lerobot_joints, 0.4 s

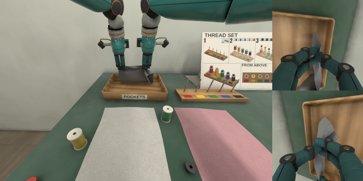R joints 83 16 -50 50 49 -79 -138, 664 -18 119, 38 3 -92, -92 -4 -38, 0, tips 0 -1 142, 12 1 143, -12 7 146. L joints 98 34 -94 63 -95 59 56, 657 100 115, 38 0 -93, 93 4 38, 0, tips 0 4 146, 12 -5 147, -12 -5 147. Torso joints 481. Base. Head 3 32. Camera 198 5 258, 85 5 -53, 5 -100 0
{"right_j1.pos": 83.0, "right_j2.pos": 15.5, "right_j3.pos": -49.7, "right_j4.pos": 49.6, "right_j5.pos": 48.6, "right_j6.pos": -79.3, "right_j7.pos": -137.8, "right_grip.pos": 0, "right_thumb_x.pos": 0.0, "right_thumb_y.pos": -0.7, "right_thumb_z.pos": 141.8, "right_index_x.pos": 11.5, "right_index_y.pos": 1.3, "right_index_z.pos": 143.2, "right_middle_x.pos": -11.5, "right_middle_y.pos": 7.0, "right_middle_z.pos": 145.8, "left_j1.pos": 98.1, "left_j2.pos": 34.2, "left_j3.pos": -94.3, "left_j4.pos": 62.8, "left_j5.pos": -94.8, "left_j6.pos": 59.5, "left_j7.pos": 56.2, "left_grip.pos": 0, "left_thumb_x.pos": 0.0, "left_thumb_y.pos": 3.5, "left_thumb_z.pos": 145.6, "left_index_x.pos": 11.5, "left_index_y.pos": -5.2, "left_index_z.pos": 147.0, "left_middle_x.pos": -11.5, "left_middle_y.pos": -5.4, "left_middle_z.pos": 147.4, "t1.pos": 481.5, "forward.pos": 0.0, "left.pos": 0.0, "turn_left.pos": 0.0, "pan.pos": 3.1, "tilt.pos": 32.1}

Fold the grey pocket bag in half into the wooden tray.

{"right_j1.pos": 85.6, "right_j2.pos": 14.3, "right_j3.pos": -48.2, "right_j4.pos": 45.0, "right_j5.pos": 49.7, "right_j6.pos": -80.4, "right_j7.pos": -140.7, "right_grip.pos": 0, "right_thumb_x.pos": 0.0, "right_thumb_y.pos": 14.3, "right_thumb_z.pos": 132.3, "right_index_x.pos": 11.5, "right_index_y.pos": -9.1, "right_index_z.pos": 137.6, "right_middle_x.pos": -11.5, "right_middle_y.pos": -11.1, "right_middle_z.pos": 136.7, "left_j1.pos": 99.0, "left_j2.pos": 33.3, "left_j3.pos": -92.8, "left_j4.pos": 58.9, "left_j5.pos": -91.8, "left_j6.pos": 62.1, "left_j7.pos": 52.0, "left_grip.pos": 0, "left_thumb_x.pos": 0.0, "left_thumb_y.pos": -21.9, "left_thumb_z.pos": 129.8, "left_index_x.pos": 11.5, "left_index_y.pos": 15.8, "left_index_z.pos": 135.2, "left_middle_x.pos": -11.5, "left_middle_y.pos": 16.7, "left_middle_z.pos": 135.6, "t1.pos": 481.7, "forward.pos": 0.0, "left.pos": -0.2, "turn_left.pos": 0.0, "pan.pos": 3.1, "tilt.pos": 32.1}
